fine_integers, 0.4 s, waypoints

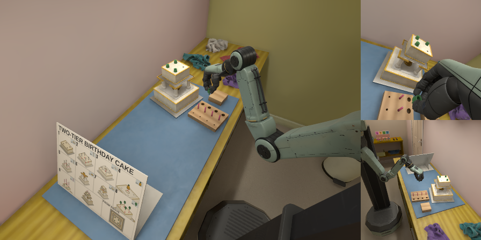R 362 499 248, 3 4 -100, 58 81 5, 7, tips 20 42 149, 31 69 150, 9 67 150, -14 51 68. Base. Camera -300 294 790, 57 32 -75, 49 -87 -1
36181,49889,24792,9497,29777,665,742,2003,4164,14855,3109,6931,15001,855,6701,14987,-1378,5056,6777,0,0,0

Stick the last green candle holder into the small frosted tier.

42028,61582,31738,9501,29774,696,0,2084,5394,14489,2972,6286,14795,772,6093,14710,-1376,5060,6766,-5,0,1
